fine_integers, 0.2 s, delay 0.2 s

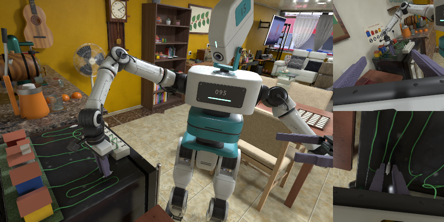R 468 -399 33, -12 5 -99, -41 -91 0, 21. L 422 213 290, 7 -99 -7, -99 -6 -15, 128. Base. Camera 962 -28 590, -88 -23 -42, -28 96 7
46818,-39926,3256,-30392,6511,2051,2082,42228,21289,29046,12411,-13432,13309,12800,0,0,0

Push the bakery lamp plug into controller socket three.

46122,-39575,1373,-30369,6456,2069,2082,42212,21294,29046,12404,-13429,13309,12800,0,0,0
